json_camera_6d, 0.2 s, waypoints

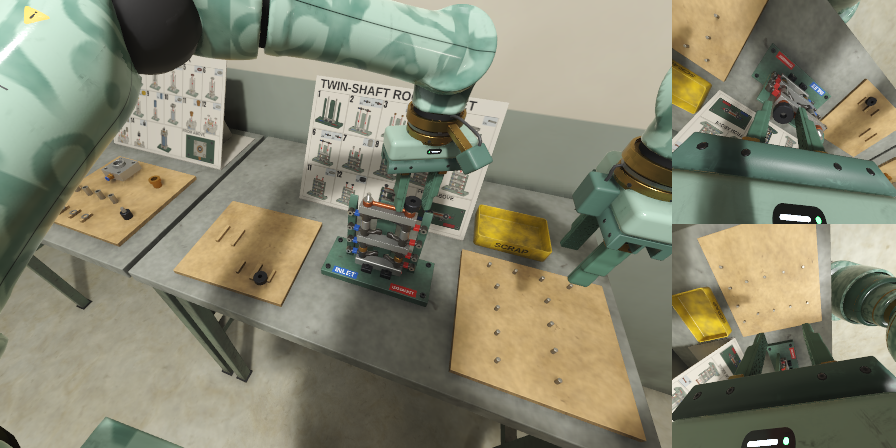R 306 42 370, 0 69 72, -35 68 -65, 50. L 122 -35 464, 0 69 72, -100 6 -6, 34. Base. Camera 523, 0 -69 -72
{"right": {"position": [0.306, 0.042, 0.370], "rotation": [0.938, 0.248, -0.241, -0.346, 0.680, -0.647], "gripper": 0.050}, "left": {"position": [0.122, -0.035, 0.464], "rotation": [0.088, 0.720, -0.689, -0.996, 0.061, -0.063], "gripper": 0.034}, "base": [0.000, 0.000, 0.000]}

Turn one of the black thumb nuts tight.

{"right": {"position": [0.307, 0.043, 0.371], "rotation": [0.938, 0.248, -0.241, -0.346, 0.680, -0.647], "gripper": 0.050}, "left": {"position": [0.121, -0.036, 0.464], "rotation": [0.371, 0.671, -0.642, -0.929, 0.265, -0.260], "gripper": 0.015}, "base": [0.000, 0.001, 0.000]}
